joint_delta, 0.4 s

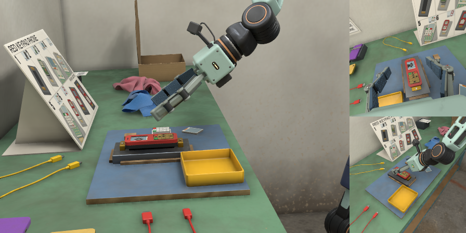R joints 19 53 31 101 50 -43 130, 736 -40 126, 75 -29 -59, -36 -93 0, 112. Torso joints 425. Camera 1084 879 375, -37 -89 -27, -92 40 -4

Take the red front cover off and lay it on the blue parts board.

R498556489476445478535450
